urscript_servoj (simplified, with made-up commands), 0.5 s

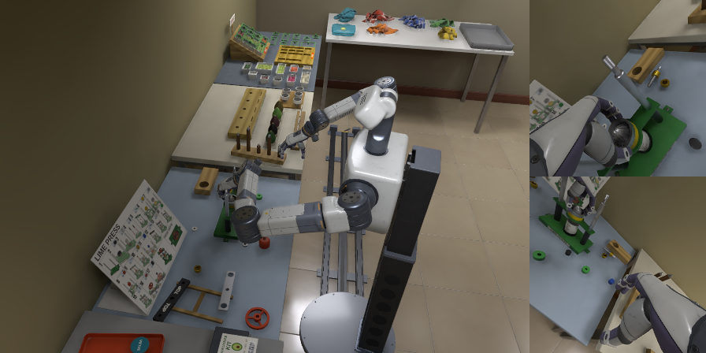R joints 20 98 -39 131 57 -39 37, 420 -355 946, 2 -5 -100, 96 28 0, 81, tips 15 -1 124, 24 95 125, 6 95 125, -10 40 66, -21 39 59. L joints 73 16 -89 89 39 -72 71, 597 -28 895, 0 1 -100, -99 15 1, 50, tips 15 -12 124, 23 -77 125, 6 -77 125, -10 -43 56, -22 -42 51. Torso joints 712. Base. Camera 26 1223 2088, 25 -75 -62, -94 -33 2
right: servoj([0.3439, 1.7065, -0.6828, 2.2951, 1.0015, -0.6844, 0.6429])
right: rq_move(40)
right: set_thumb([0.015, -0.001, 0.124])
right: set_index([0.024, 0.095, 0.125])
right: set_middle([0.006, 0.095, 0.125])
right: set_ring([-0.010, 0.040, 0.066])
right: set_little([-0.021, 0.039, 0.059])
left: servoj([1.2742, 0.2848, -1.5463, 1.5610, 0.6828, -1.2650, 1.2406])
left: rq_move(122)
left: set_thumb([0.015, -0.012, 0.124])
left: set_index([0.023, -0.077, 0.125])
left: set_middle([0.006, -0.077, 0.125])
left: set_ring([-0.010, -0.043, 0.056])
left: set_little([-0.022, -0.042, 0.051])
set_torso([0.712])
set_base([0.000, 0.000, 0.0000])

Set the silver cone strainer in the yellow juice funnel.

right: set_thumb([0.015, -0.002, 0.124])
right: set_index([0.024, 0.096, 0.125])
left: servoj([1.2852, 0.2892, -1.5362, 1.5752, 0.6940, -1.2774, 1.2359])
left: rq_move(56)
left: set_thumb([0.015, -0.001, 0.124])
left: set_index([0.024, -0.091, 0.125])
left: set_middle([0.006, -0.091, 0.126])
left: set_ring([-0.010, -0.042, 0.059])
left: set_little([-0.022, -0.040, 0.054])
set_base([0.000, 0.000, 0.0001])
